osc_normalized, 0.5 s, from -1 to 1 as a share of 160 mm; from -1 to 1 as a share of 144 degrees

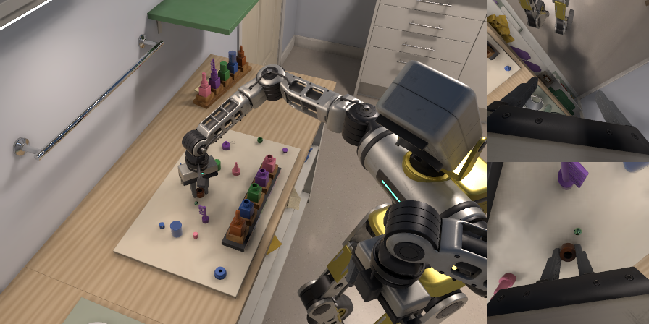R 446 -420 829, 0 0 -100, 100 7 0, 27. L 329 234 1204, 0 0 -100, 0 100 0, 110. Base. Camera 640 445 1837, -26 -66 -70, -94 35 1

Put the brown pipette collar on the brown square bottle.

[-0.031, 0.106, 0.224, 0.001, 0.002, 0.130, 0.69, 0.000, 0.000, 0.000, 0.000, 0.000, 0.000, -1.00, 0.000, 0.000, 0.000]
